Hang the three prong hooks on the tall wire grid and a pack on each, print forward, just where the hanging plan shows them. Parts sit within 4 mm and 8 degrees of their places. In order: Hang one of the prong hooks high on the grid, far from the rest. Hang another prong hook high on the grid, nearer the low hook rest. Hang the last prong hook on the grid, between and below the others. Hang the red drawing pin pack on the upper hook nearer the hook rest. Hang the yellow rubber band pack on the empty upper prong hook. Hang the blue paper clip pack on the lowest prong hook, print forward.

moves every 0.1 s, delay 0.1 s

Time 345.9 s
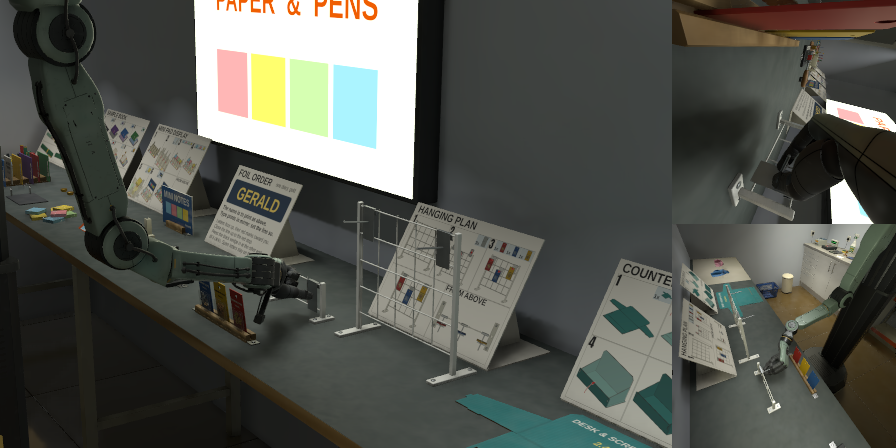C515 R484688799574544551443500582000t520545649i522568650m508552590r487548580e398628698

Rt499500500i500498500
Rt500503498i500497498m500500498r500500499
Rm500500496r500500497
R500499500t501506499i501496499r500500496
R500493500m500500496
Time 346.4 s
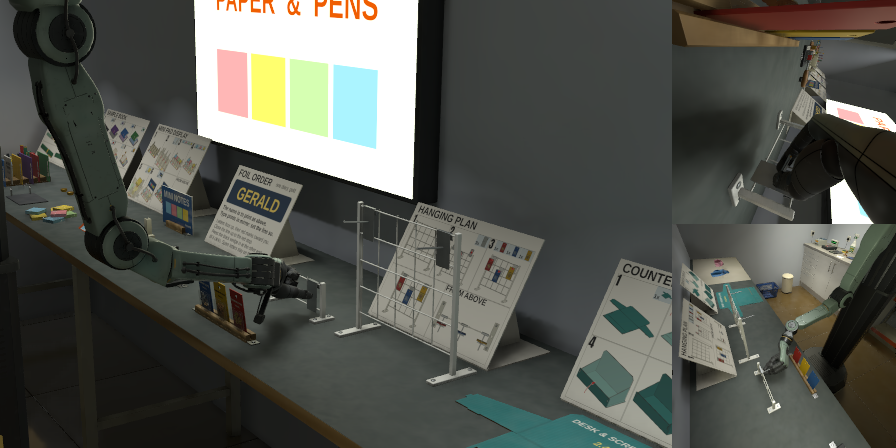C515 R484688799574544551443500582000t520546648i522566650m508553588r487548578e398628698

R500486500t500504499m500500497r500501497
R500478500m500500497
R499471499
R499464499
R499460497
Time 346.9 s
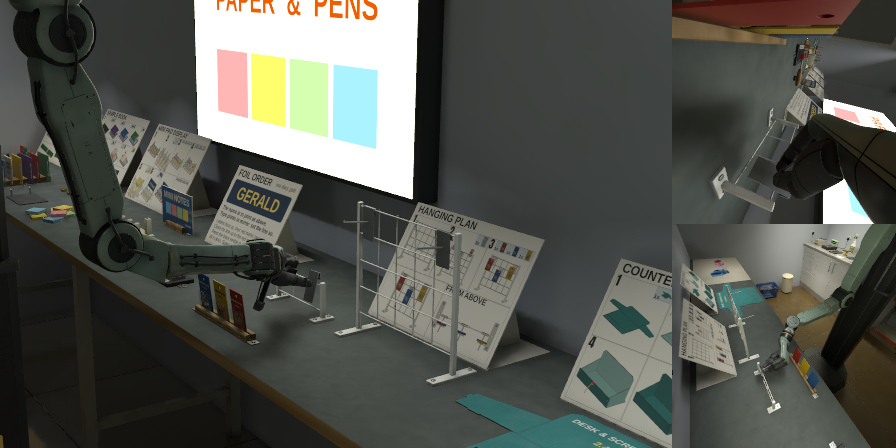C515 R484679799574544551443500582000t519547649i522566650m508553583r487549574e395629696

R503461488
R508467476
R515479464
R520489456
R522493453
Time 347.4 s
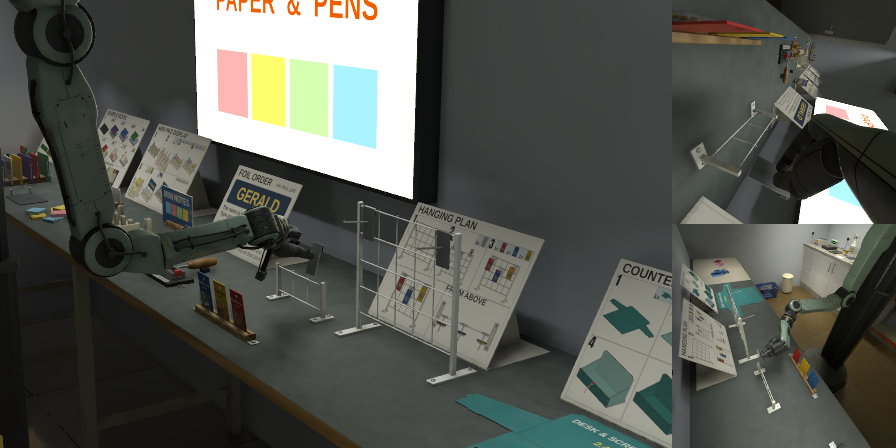C515 R487661789573544551443500582000t519547648i522566650m508553582r487549574e391630691

R524494454
R527494455501501499500
R529494456501501498500
R529495456501501498500
R531494457501500498500
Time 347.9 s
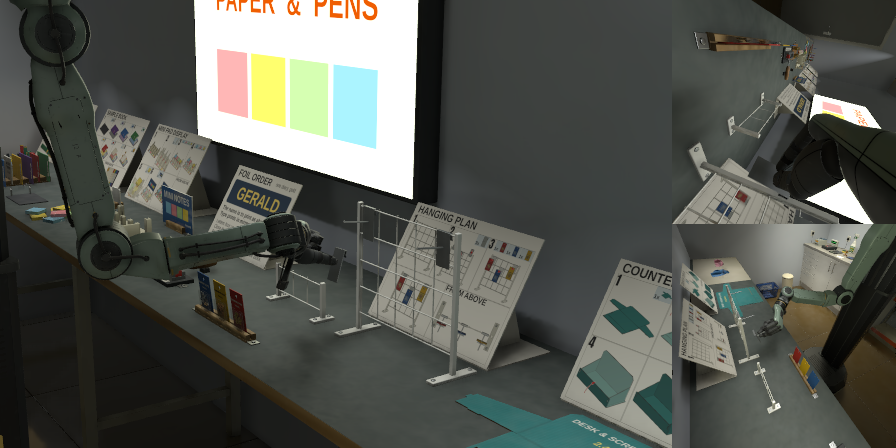C515 R500657764574543552443500582000t519547648i522566650m508553582r487549574e395630688

R532493460502500497500
R532491464
R531488472501501498500
R530485480
R528485487
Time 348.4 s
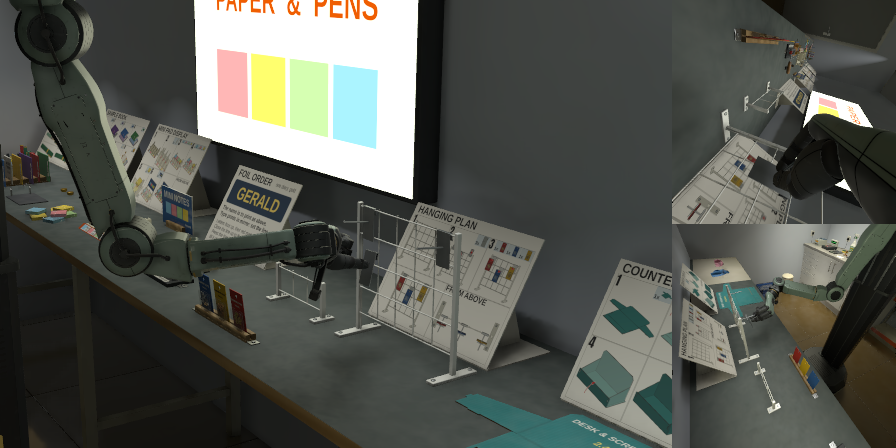C515 R517652743576538553443500582000t519547648i522566650m508553582r487549574e408627685

R525484491500501499500t501504499r500500499
R521486494
R515490495
R508494497
hold
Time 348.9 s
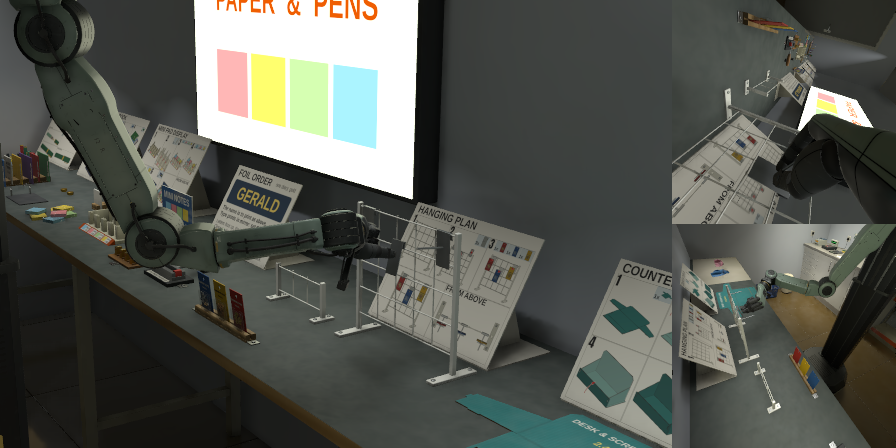C515 R530644738576537553443500582000t520547649i522566650m508553582r487549573e420623683

hold
hold
R504500503502498500500
R508501506504497500500
R509503506504497500500
